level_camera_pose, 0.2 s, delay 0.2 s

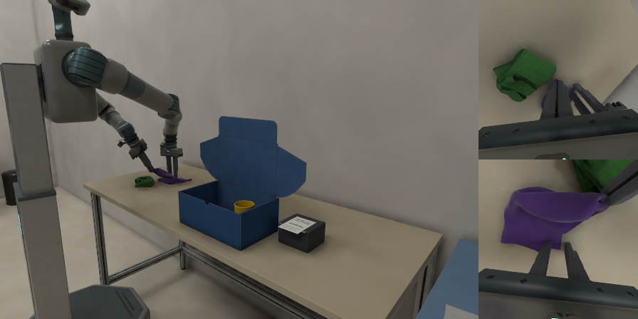R -387 511 1782, 1 100 0, -88 2 47, 31. L -491 454 1714, 37 88 28, 5 -32 95, 2. Base. Camera 528, 0 23 97, 100 0 0
R403628696501600500412502547031 L377614678537588528505468595002 B500500500

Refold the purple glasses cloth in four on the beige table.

R403629696502600500412502547031 L377614678537588528505468595004
